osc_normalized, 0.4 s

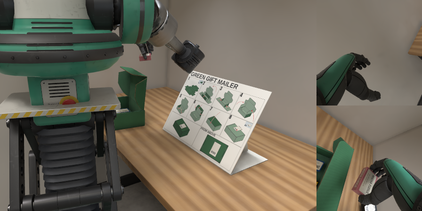R 479 -348 1098, -11 -30 -95, 97 -22 -4, 69, tips 16 4 125, 21 88 125, 4 88 125, -13 87 121, -28 86 109. L 545 220 1220, 33 17 -93, -93 26 -28, 80, tips 15 1 124, 21 -94 125, 4 -94 125, -12 -95 122, -28 -95 107. Base. Camera -720 -62 1265, 91 -27 -32, -28 -96 1

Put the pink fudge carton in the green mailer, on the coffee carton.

[0.121, 0.637, -0.036, -0.020, 0.021, 0.388, -0.13, -0.007, 0.000, 0.000, 0.000, 0.000, 0.000, 0.000, 0.000, 0.000, 0.000, 0.000, 0.000, 0.000, 0.000, 0.000, 0.000, 0.000, 0.000, 0.000, 0.000, 0.000, -0.67, 0.000, 0.000, 0.000, 0.000, 0.000, 0.000, 0.000, 0.000, 0.000, 0.000, 0.000, 0.000, 0.000, 0.000, 0.000, 0.000, 0.000, 0.000]
